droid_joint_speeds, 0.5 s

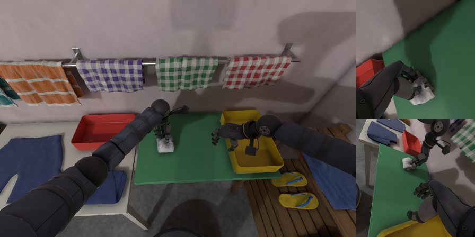R joints 47 57 -71 105 74 -43 -16, 479 -189 933, -1 0 -100, 54 84 0, 47, tips 15 16 125, 21 78 125, 4 78 125, -12 78 122, -28 81 109. L joints 42 6 -47 64 25 -86 50, 560 54 862, -45 -10 -89, -87 -20 46, 14, tips 15 -32 125, 21 -61 125, 4 -62 125, -13 -61 121, -28 -62 109. Torso joints 827. Base. Head 0 50. Camera 127 0 1534, 64 0 -77, 0 -100 0

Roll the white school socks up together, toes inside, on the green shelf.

[0.00, 0.00, 0.00, 0.00, 0.00, 0.00, 0.00, 0.51, 0.000, 0.000, 0.000, 0.000, 0.000, 0.000, 0.000, 0.000, 0.000, 0.000, 0.000, 0.000, 0.000, 0.000, 0.000, -0.12, 0.13, -0.16, 0.35, -0.32, 0.17, 0.27, 0.69, 0.000, 0.007, 0.000, 0.000, -0.009, -0.001, 0.000, -0.007, 0.000, 0.000, -0.010, 0.000, 0.000, -0.013, 0.000, -0.001, 0.000, 0.000, 0.000, 0.00, 0.00]
